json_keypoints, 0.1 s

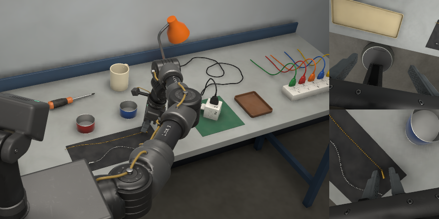R 587 -550 879, 13 22 -97, 86 -51 0, 22. L 458 -5 1137, 0 0 -100, 0 -100 0, 110. Camera -533 23 2020, 66 -39 -64, -44 -89 8
{"right": {"points": [570.5, -576.8, 995.0, 568.6, -539.4, 879.1, 604.7, -560.9, 879.2]}, "left": {"points": [457.7, -4.7, 1256.7, 457.7, -69.6, 1136.6, 457.6, 60.4, 1136.7]}}

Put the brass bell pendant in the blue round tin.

{"right": {"points": [570.1, -576.9, 994.9, 568.3, -539.5, 879.0, 604.4, -561.1, 879.1]}, "left": {"points": [457.6, -4.9, 1256.9, 457.6, -69.9, 1136.9, 457.5, 60.1, 1137.0]}}
